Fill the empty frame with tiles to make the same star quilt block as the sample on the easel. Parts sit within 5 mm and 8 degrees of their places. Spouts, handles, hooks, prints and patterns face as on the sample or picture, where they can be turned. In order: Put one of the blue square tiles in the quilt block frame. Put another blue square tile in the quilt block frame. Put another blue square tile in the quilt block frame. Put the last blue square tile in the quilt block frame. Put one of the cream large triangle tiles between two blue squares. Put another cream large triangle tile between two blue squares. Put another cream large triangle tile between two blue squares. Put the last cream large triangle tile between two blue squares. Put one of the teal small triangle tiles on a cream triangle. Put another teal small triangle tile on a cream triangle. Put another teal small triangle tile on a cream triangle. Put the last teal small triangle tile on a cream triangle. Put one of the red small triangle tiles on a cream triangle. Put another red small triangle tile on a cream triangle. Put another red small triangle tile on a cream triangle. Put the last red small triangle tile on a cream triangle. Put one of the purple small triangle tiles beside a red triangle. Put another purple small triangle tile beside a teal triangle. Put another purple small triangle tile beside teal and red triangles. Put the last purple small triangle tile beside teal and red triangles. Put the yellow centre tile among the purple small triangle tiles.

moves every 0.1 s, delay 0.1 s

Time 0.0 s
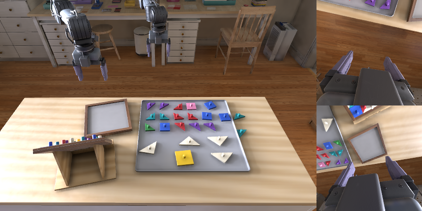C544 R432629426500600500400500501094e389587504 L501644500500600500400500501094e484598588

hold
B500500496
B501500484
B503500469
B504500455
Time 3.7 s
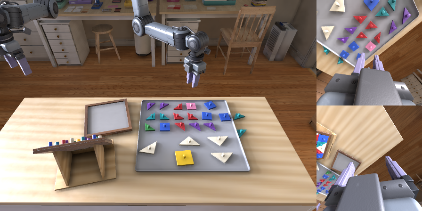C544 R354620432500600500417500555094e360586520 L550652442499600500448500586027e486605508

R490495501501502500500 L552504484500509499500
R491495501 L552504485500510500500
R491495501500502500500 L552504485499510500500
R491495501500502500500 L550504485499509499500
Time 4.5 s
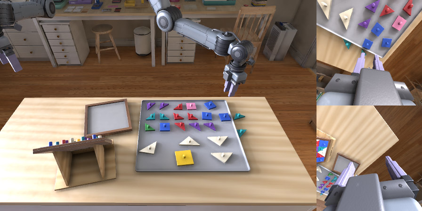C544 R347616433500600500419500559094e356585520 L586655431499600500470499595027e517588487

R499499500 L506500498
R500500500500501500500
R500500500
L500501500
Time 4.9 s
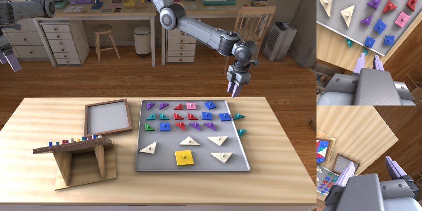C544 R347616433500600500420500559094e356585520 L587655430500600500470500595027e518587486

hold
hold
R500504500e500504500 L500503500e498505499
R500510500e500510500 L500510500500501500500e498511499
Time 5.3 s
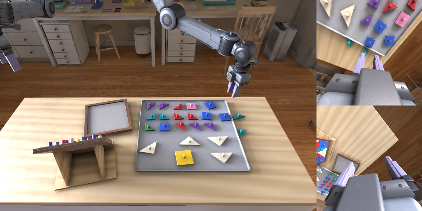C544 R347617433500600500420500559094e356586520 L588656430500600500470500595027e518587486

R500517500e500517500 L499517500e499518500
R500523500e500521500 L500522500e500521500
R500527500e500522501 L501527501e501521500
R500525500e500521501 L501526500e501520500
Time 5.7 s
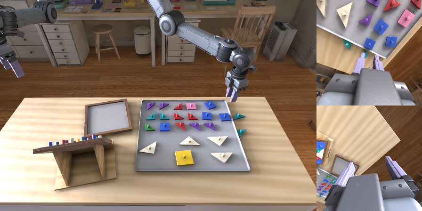C544 R347627433500600500420500559094e356594520 L587666430500600500471500596027e518596486

R500521500e500521500 L500521500e500521500
R500521500e500521500 L500520500e499522500
R500520500e500521500 L500520500e499522500
R500520500e500521500 L500521500e499522501
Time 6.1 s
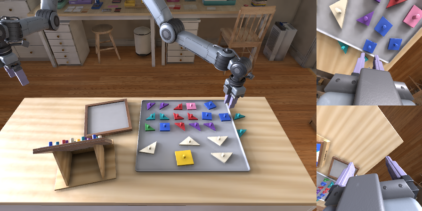C544 R347638433500600500420500559094e356604520 L588677430500600500471500596027e518605486

R500521500e500521500 L500521500e500521501
R500521500e500521500 L500521500e500521501
R500520500e500521500 L500519500e499521500
R500515500e500520499 L500516500e498522501
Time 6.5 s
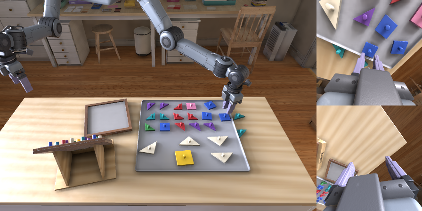C544 R347646433500600500420500559094e356613520 L588685430500600500471500596027e518615486

R500509500e500514499 L499509500e499516501
L500503500
hold
hold
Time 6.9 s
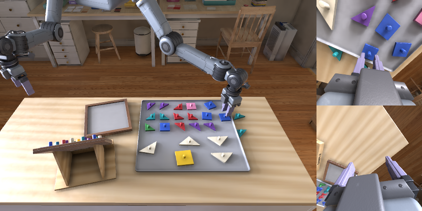C544 R347648433500600500420500560094e356617519 L588687430500600500471500596027e518619486

hold
hold
L500506500
L500511500
L500513500499500500500
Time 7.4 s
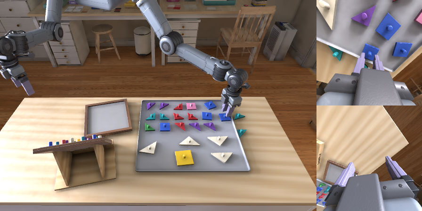C544 R347648433500600500420500559094e356617519 L588690430500600500471500596027e518618486

L500512500499500499473
L500508500
L500504500
hold
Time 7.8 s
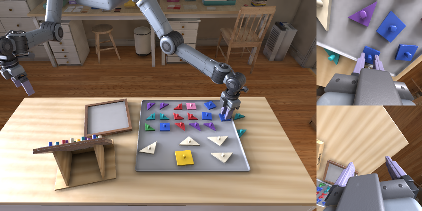C544 R347648433500600500420500559094e356617519 L588693430501600500471501596027e518618486

hold
hold
hold
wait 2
L500495500
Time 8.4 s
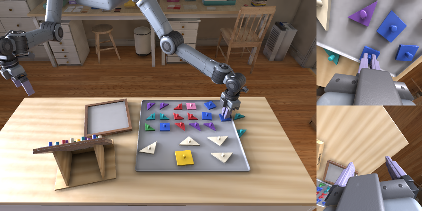C544 R347648433500600500420500559094e356617519 L588693430501600499471501596012e518618486

L499488501
L493483501
L486482502501499501500
L475482504
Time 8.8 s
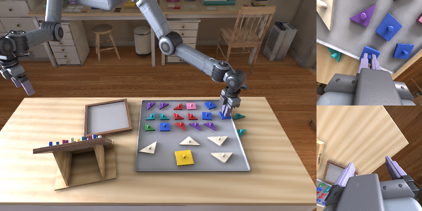C544 R347648433500600500420500559094e356617519 L586687431501600499470501595012e514622488

L466483505
L456489507
L450494508500499500500
L448498509
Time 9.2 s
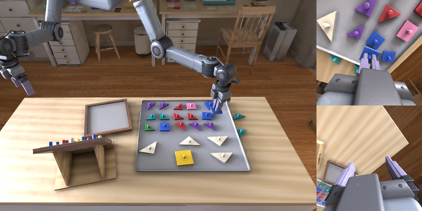C544 R347648433500600500420500559094e356617519 L569681433501600500469500595012e500631496

L447501508500499501500
L448501507500498501500
L448501508
L448501509500498500500
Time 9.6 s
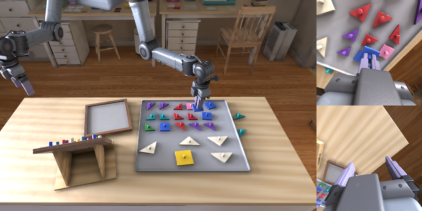C544 R347648433500600500420500559094e356617519 L543681437501600500467501594012e484637506

L448501508e478505529
L448501508501498501500
L448500508501498501500
L448500507500497501500
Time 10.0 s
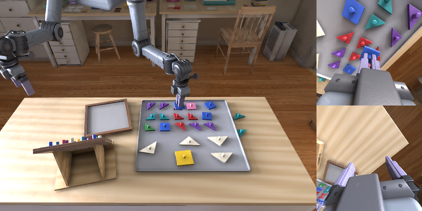C544 R347648433500600500420500559094e356617519 L522681441501600500464500593012e476638520

L448501508
L449500508500498500500
L449500507500498500500
L449501507500498501500
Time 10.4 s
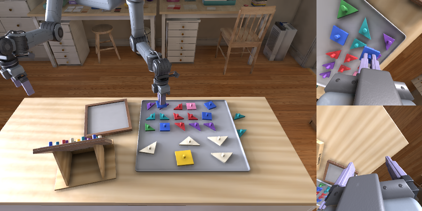C544 R347648433500600500420500559094e356617519 L499681445501600500461500592012e473637532

L448501508500498501500
L448501508
L449502507500499500500
L449503507
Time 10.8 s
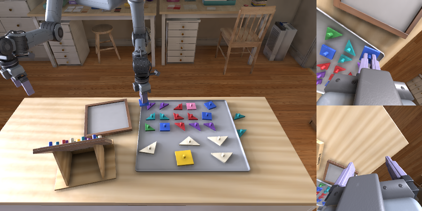C544 R347648433500600500420500559094e356617519 L476681448500600500459500591012e477636539

L450503507500499501500
L454503506500499501500
L461503505
L472502503
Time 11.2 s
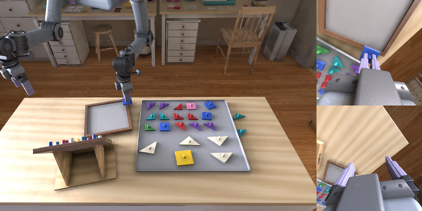C544 R347648433500600500420500559094e356617519 L454682452500600500457500590012e482636538

L482502502500499500500
L491501501
hold
hold
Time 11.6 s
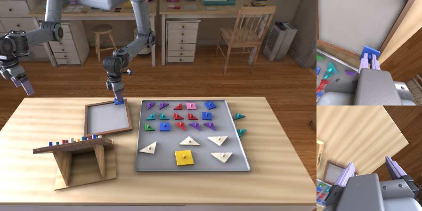C544 R347648433500600500420500559094e356617519 L447683453500600500456500590012e483636536

hold
hold
L500502500
L500504500500501500500
L500505500
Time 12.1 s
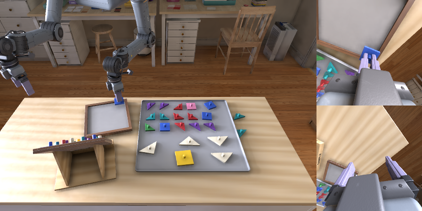C544 R347648433500600500420500559094e356617519 L447684453500600500457500590012e483636536

L500506500
L500508500
L500509500
L500509500
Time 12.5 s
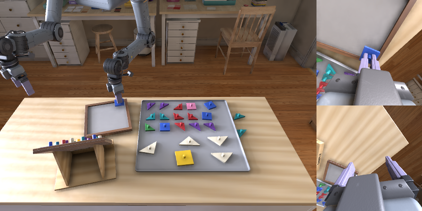C544 R347648433500600500420500559094e356617519 L447687453500600500457500590012e483636536

L500508500
L500507500
L500506500
L500504499
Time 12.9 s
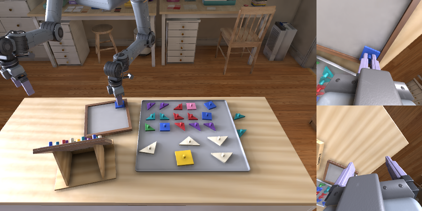C544 R347648433500600500420500559094e356617519 L447690453500600500457500590012e483636537

L500502499
hold
L500502500
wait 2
L502501501
L503500503
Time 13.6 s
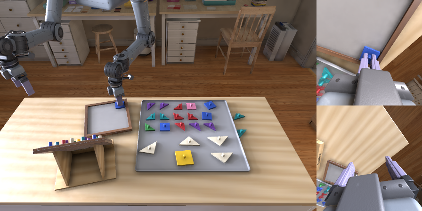C544 R347648433500600500420500559094e356617519 L448691453500600500457500590012e483636537

L503500504
L502500503500500500510
L501500501500500500508
hold
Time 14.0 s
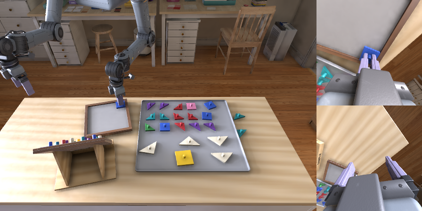C544 R347648433500600500420500559094e356617519 L448691454500600500457500590012e483636538

hold
hold
hold
hold
